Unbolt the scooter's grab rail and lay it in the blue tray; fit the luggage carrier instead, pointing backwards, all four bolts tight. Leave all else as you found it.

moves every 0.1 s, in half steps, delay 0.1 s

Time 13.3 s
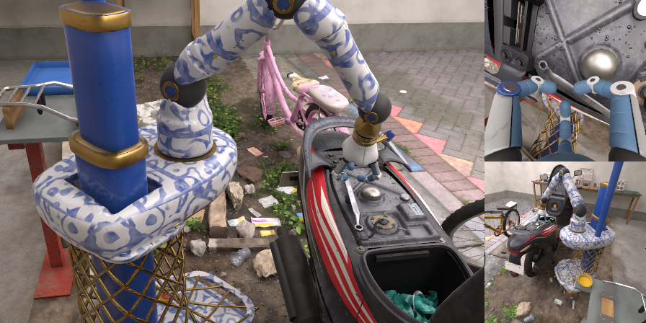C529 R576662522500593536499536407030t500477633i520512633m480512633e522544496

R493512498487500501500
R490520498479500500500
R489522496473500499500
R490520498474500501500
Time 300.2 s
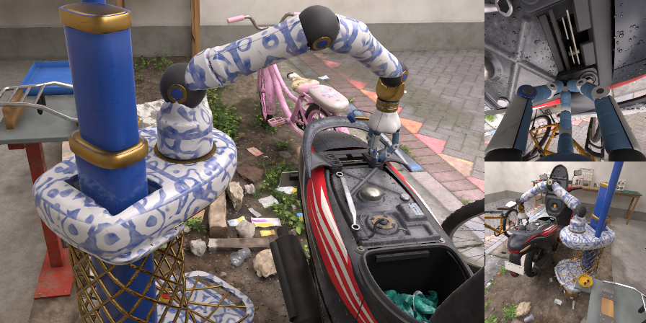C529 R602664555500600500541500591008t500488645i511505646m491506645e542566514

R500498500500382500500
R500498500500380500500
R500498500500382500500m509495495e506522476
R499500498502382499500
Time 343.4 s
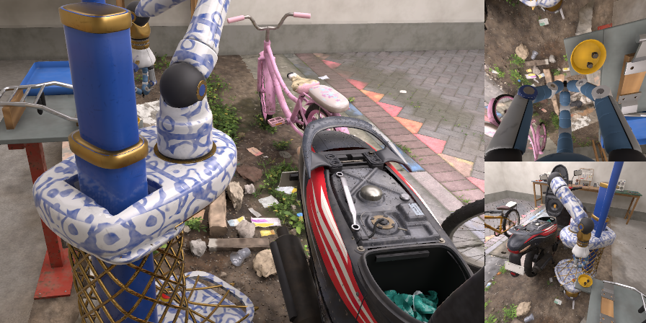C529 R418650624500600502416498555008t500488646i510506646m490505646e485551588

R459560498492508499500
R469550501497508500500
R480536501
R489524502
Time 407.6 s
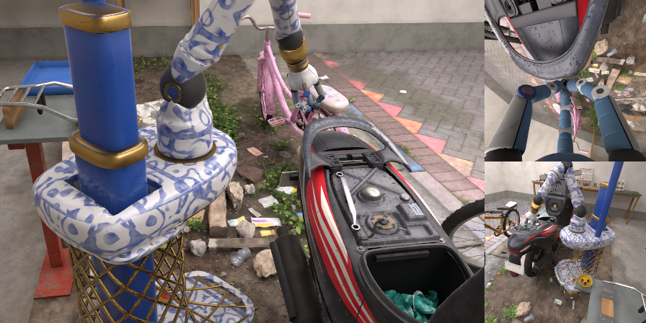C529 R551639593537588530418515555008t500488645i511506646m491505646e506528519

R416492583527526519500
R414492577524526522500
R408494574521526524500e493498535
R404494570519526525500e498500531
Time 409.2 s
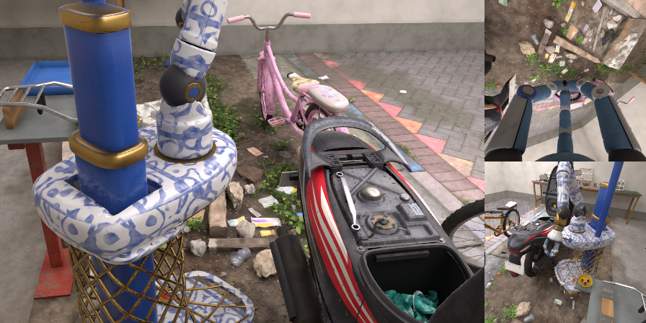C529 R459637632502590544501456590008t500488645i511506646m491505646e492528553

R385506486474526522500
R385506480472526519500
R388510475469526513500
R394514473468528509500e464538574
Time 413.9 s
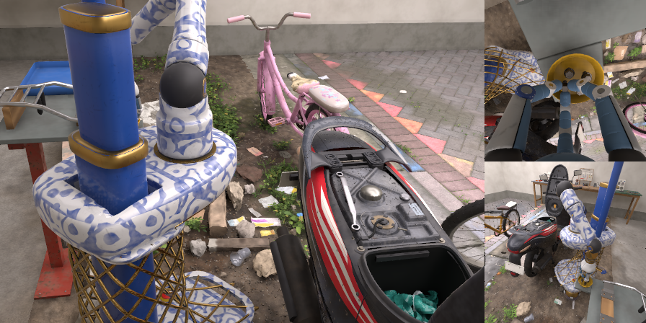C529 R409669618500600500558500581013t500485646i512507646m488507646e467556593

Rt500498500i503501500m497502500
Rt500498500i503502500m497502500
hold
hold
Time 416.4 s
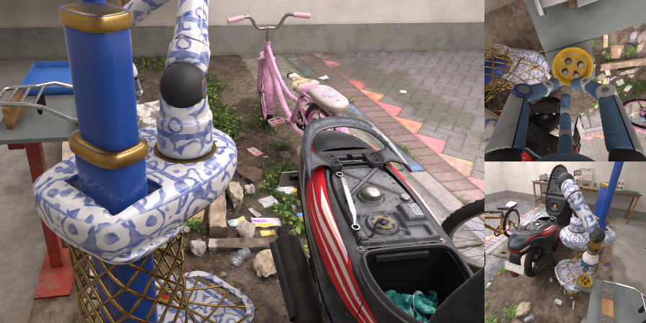C529 R409654618500600500558500581047t500468651i527515650m474515651e470548587

Rt500446499i547527499m453527499
Rt500461494i538522494m462522494
Rt500477494
hold
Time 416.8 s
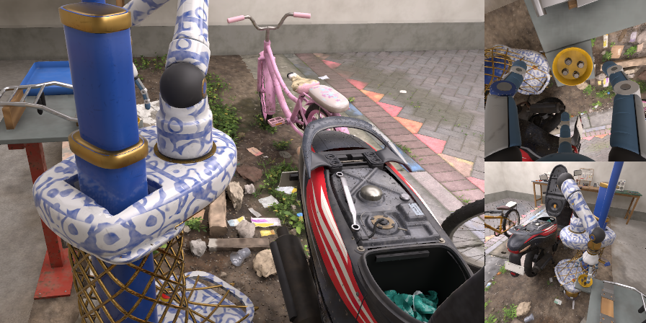C529 R409654618500600500558500581142t500421648i568539648m432539648e470548587

Ri503502499m497502499
hold
Rt500503500i499499500m501499500
R514488509502498499500t500509500i493496500m507496500e514500498
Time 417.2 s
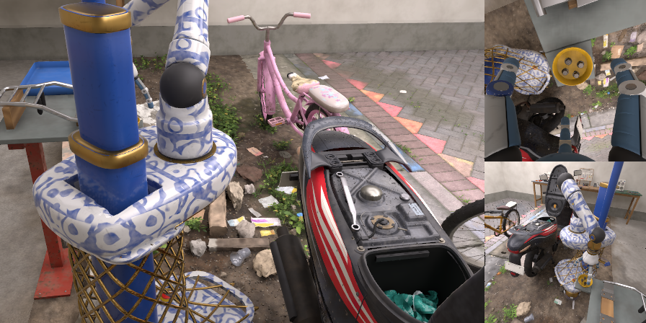C529 R409654618500600500558500581142t500417647i571541647m429541647e470548587

R532470522502496499500t500513500i490494500m510494500
R550462531502492499500t500511500i490494500m510494500
R558464537502490499500t500508500i490494500m510495500
R567466540502490499500t500506500i490494500m510495500
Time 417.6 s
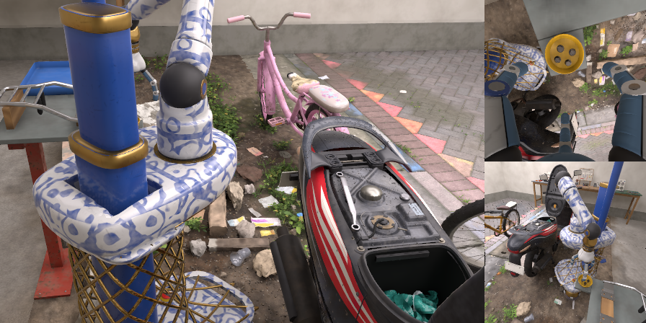C529 R420646625501600501553498585117t500432647i557533647m443533647e477545584

R572468538502490499500t500505500i490494500m510494500
R580468537503488497500t500505500i490495500m509494500e548492479
R588468537503488497500t500507500i496498500m503498500e553494478
R597468535503486497500t500508500i496498500m504498500e553494473
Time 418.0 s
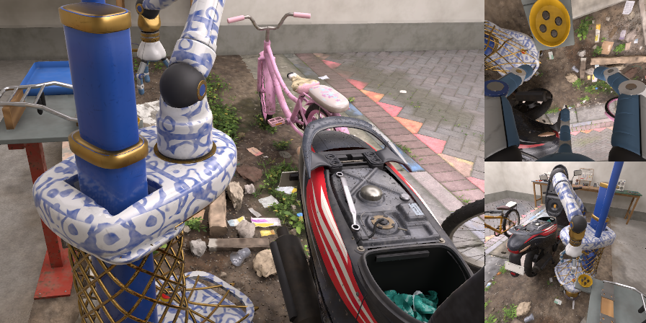C529 R436640632502600503546497589099t500438647i548528647m452528647e488543579

R601470531504486499500t500509500e552494468
R607472529504486499500t500503500i491494499m509495499e555494466
R614474525503486497500t500497500i500499500m500500499e554496464
R621476520505484496500t500501500i501500500m499500500e554498461
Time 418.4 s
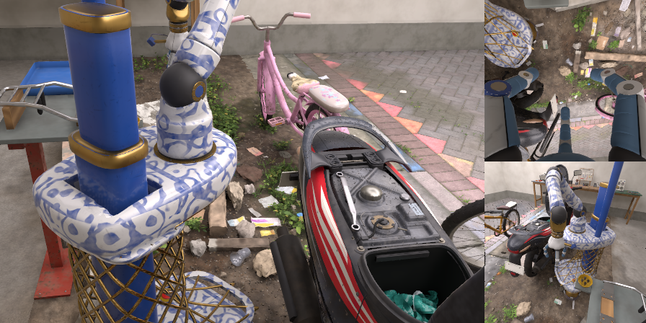C529 R459634639502600506536494593087t500444647i543524646m457525646e500542572

R621478512506484498500i503502500e553500457
R626482505504484499500t500504499e554502453
R632484500503484497500e554506453
R631488492505484496500e552510450
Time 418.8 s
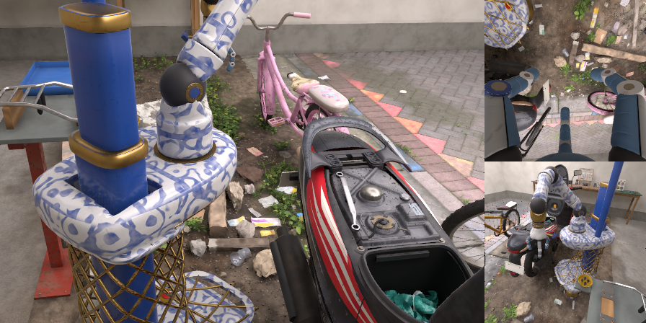C529 R487629640502600509524490597090t500447646i546526647m454526647e512543562

R630492485506484498500e551512445
R629494478504484499500e549514444
R631498471504486499500e548516445
R630502464504486499500e545520442
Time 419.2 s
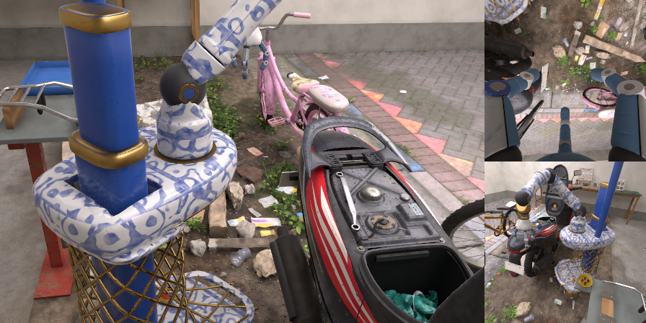C529 R519628635501599514511486598090t500447646i546526646m454526647e524546549

R625504458504484499500e544522441
R620506452503484497500e540524442
R614510446503486497500e537526442
R608512444504486499500e532528443
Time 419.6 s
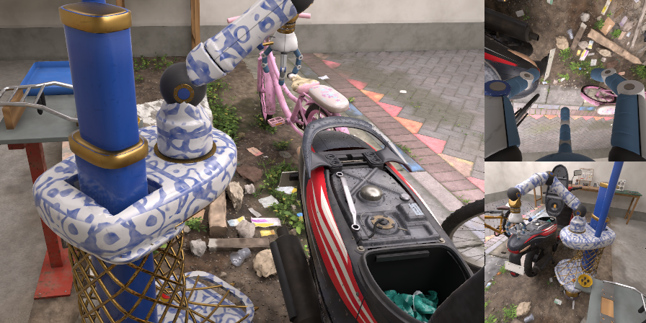C529 R544630624500599517499483599090t500447646i546526646m454526647e533552536

R602514441504488499500e529530445
R595516439503488500500
R589518438502488499500
R580518439502490499500
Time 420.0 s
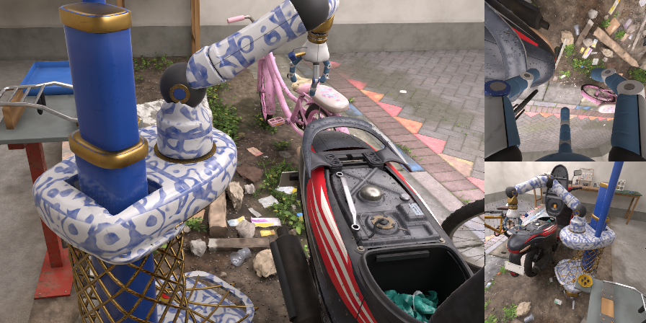C529 R562633613498598519491481598090t500447646i546526646m454526647e538558525

R572520440503490500500e517530456
R563524445503490500500e517534459
R555528450502492499500e514530467
R535520467
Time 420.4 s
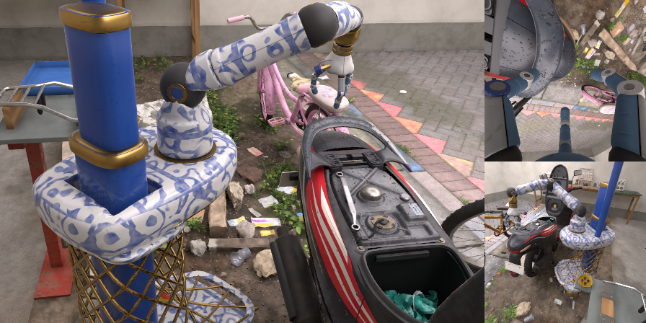C529 R576638600496598520484479596090t500447646i546526646m454526647e542565516

R514508485
hold
hold
hold
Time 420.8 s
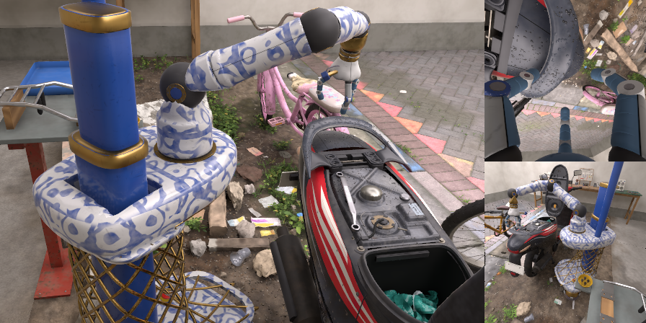C529 R578639599497598520484480597090t500447646i546526646m454526647e542566515

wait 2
R500508500
R500518500
R500530500
R500540500
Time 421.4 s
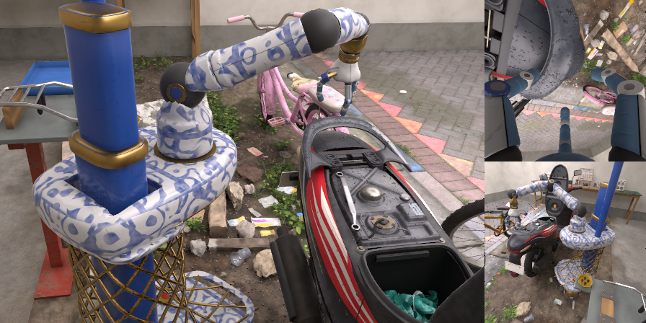C529 R578642599497598520484480597090t500447646i546526646m454526647e543567516

R500544500
R500540500
R499532498
R500526500e506518498
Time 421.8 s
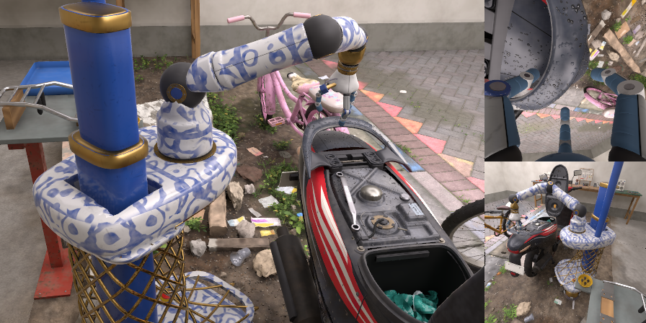C529 R578651598496598520484480597090t500447646i546526646m454526647e544571516

R500518500
R500510500
hold
hold
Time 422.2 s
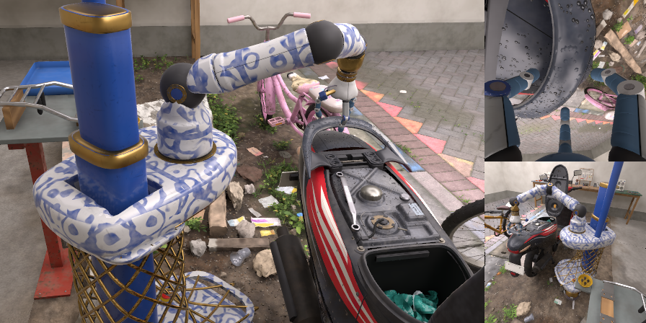C529 R578654598497598520484480596090t500447646i546526646m454526647e545573516

R500500500t500503500i497499500m503499500
Rt500509500i493496500m507496500
Rt500512500i489494500m510494500
Rt500512500i490494500m510494500
Rt500504500i490494500m510494500
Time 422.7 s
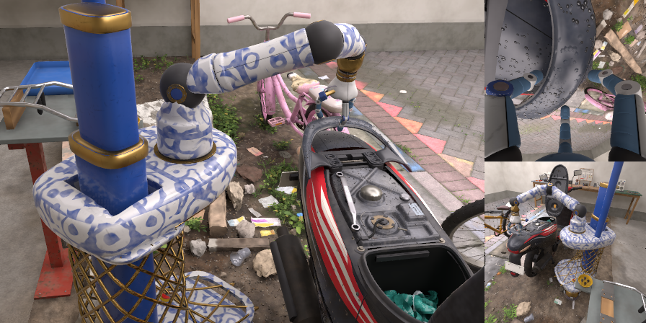C529 R578654598497598520484480597073t500456646i538522647m461522647e545573516

Rt500498500i490494500m511494500
Rt500508498i492495498m508495498
Rt500526493i476486490m524485490
Rt500540484i464477477m537477477
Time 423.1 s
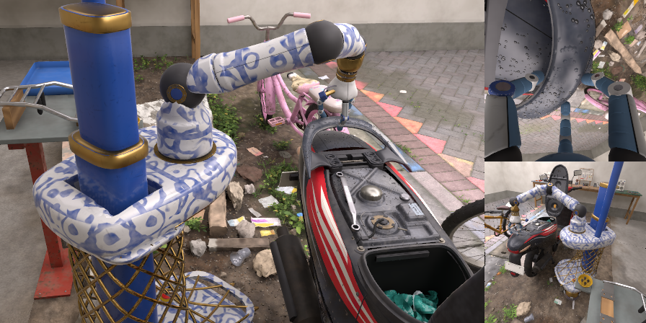C529 R578654599497598520484480596062t500456646i530519646m469519647e545573516

Rt500543482i463474475m538474474
Rt500546479i473473479m530472478
Rt500544481i471474476m529474477
hold
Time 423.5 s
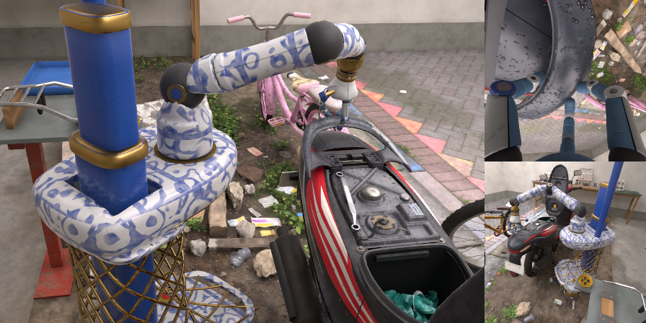C529 R578654599497598520484479596047t500457646i517519643m483520642e545573516

R500500500500498500500
Rm523473479
hold
R500498500
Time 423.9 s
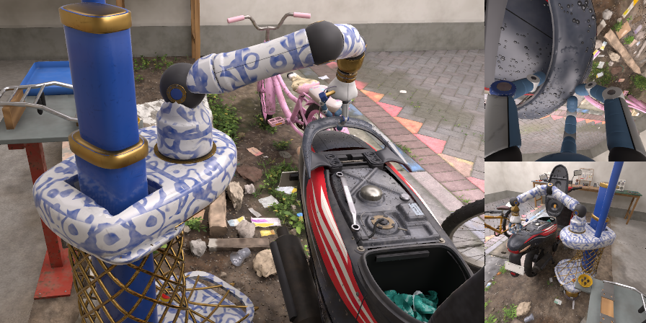C529 R578655598497598521483479596043t500458646i513519642m489520641e545573516

R500494500
R500486500
R500474500
R499464498
R498452501i480474479m518474481
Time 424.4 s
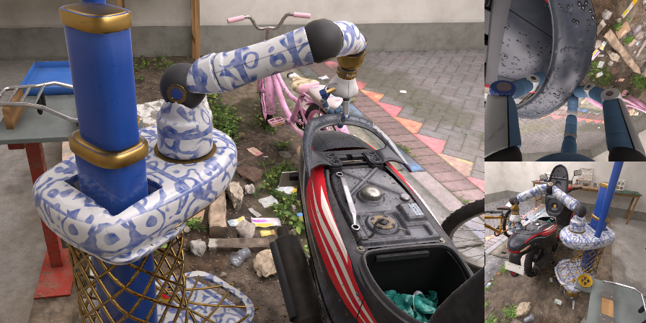C529 R578649598496598521483479596040t500458646i507519640m494519640e544571515

R500440500t500542482i483475482m515475483
R500434500t500540484i485476484m514476485
R497436505t500534487i486478484m513478485e490478501
R481456524500490500500t500528490i491482490m508482491e498492513
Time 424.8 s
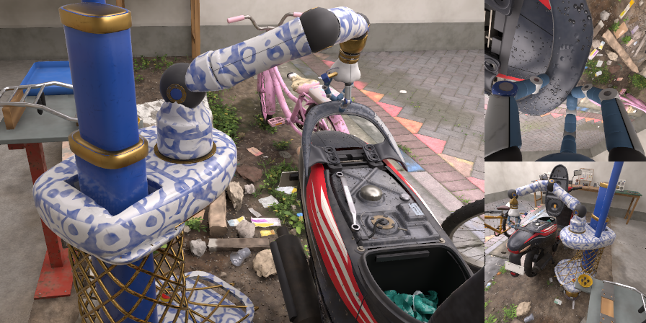C529 R578637599497598519483480597007t500483639i505506637m495506637e542565516

R464476544500478500500t500487508i521509509m479509510
R451488556500472500500
R454492548500474500500
R476496524t500495501
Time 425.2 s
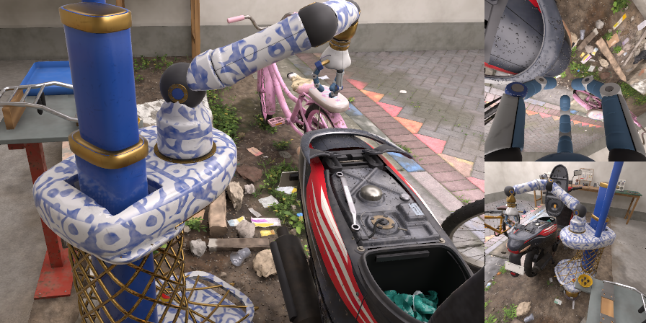C529 R569634609494598518466481592039t500471646i523513645m477513646e542564523

Ri503502501
R500500500500500500500
Rt500499500
hold
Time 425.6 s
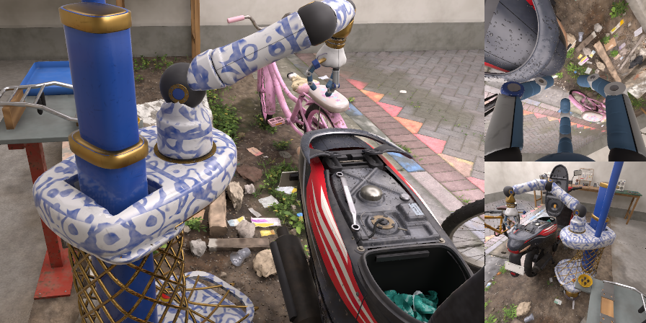C529 R568633610493598518465481592044t500470646i526515646m474515647e542564524

R497498503500498500500t500499501
R491498511500496500500
R471496531498484501500
R445494553497472500500
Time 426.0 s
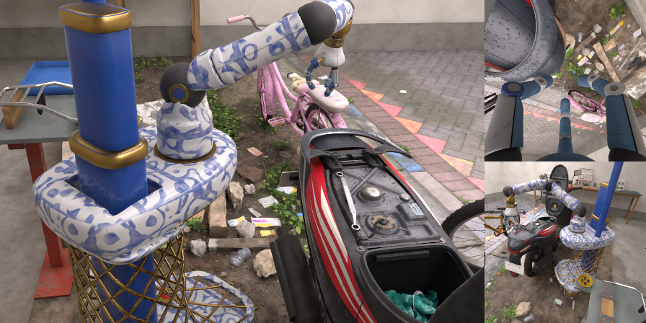C529 R565633613492598517460481590045t500470647i526515646m474515647e542564526

R424492565496462498500e494502558
R416490568497460497500e494504563
R409490569497458497500e491504566
R403492568497454497500
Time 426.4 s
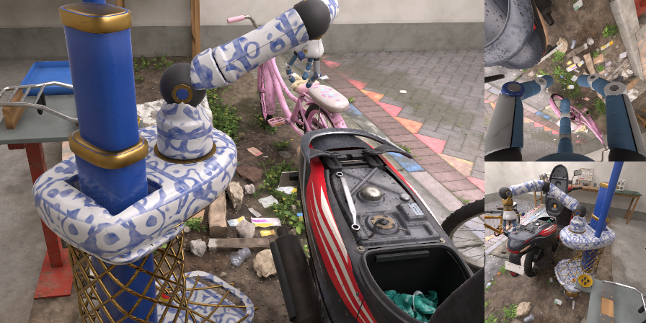C529 R547631627490599512435485574045t500470647i526515646m474515647e540565540

R395492565497452497500
R389492562497452497500
R381492558497450497500e471506573
R376492555499448496500e466508574
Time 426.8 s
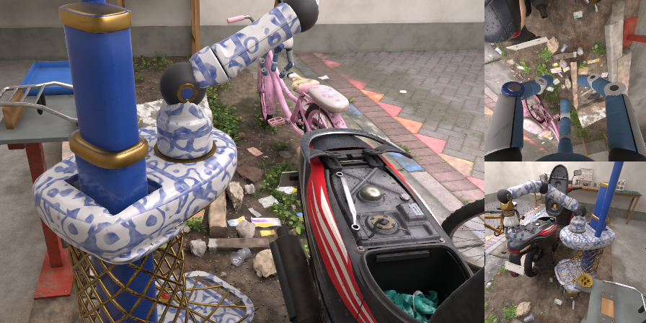C529 R523630641490599505412488546045t500470647i526515646m474515647e534565556

R372494548499448496500e459504572
R365494543500446497500e452502573
R361494535500446497500e450504570
R360494528502446496500e444502567
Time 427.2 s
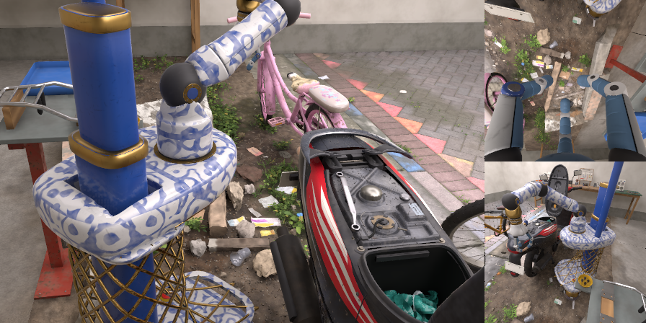C529 R494628650492600500401492507045t500470647i526515646m474515647e524565572

R357496521500444494500e437502565
R355498512502442496500e433504563
R355498504502444496500e432506556
R356498495502444496500
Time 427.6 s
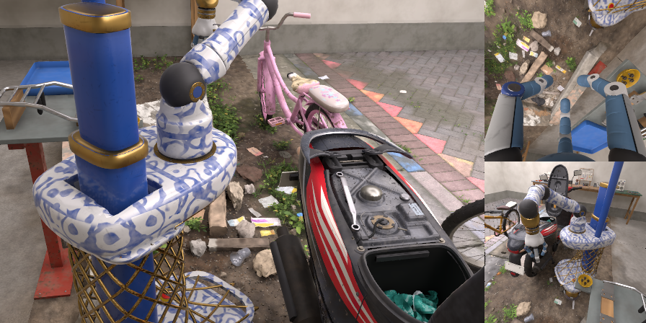C529 R463628653497600498406496465045t500470647i526515646m474515647e510566586

R355498488503442497500
R357500481505442496500
R362500472505444496500e424506534
R362502463504444499500e424508531
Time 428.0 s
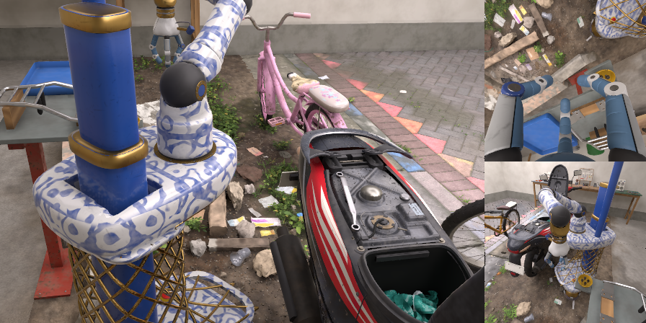C529 R432628649501600500430501429045t500470647i526515646m474515647e492566595

R367504456504446499500e426506524
R373504451504446499500e426506519
R376504446504446499500e425506514
R384504442506448500500e427506510
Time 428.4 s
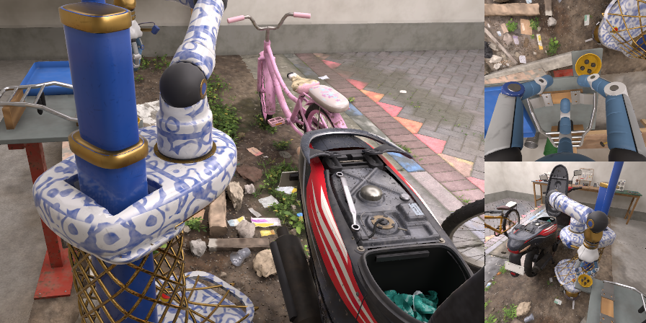C529 R401629638502600504469504405045t500470647i526515646m474515647e475568600

R388504435506448500500e429506506
R396506432504450502500e429506503
R404506432504452502500e436506500
R411506431504454502500e439506497
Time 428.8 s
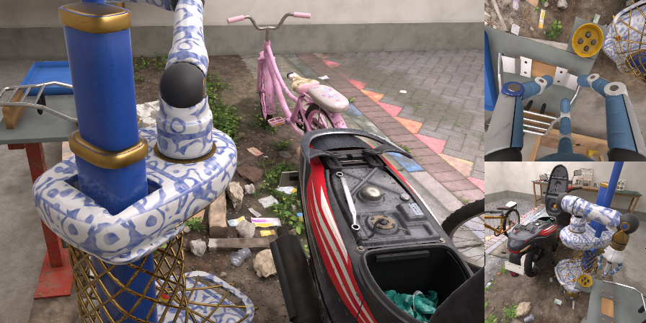C529 R381630625500600508502508400045t500470647i526515646m474515647e459569600

R420506429504456502500e445506495
R423508426504456502500e448506492
R431508430504460502500e450506491
R438508432503462503500e452506491
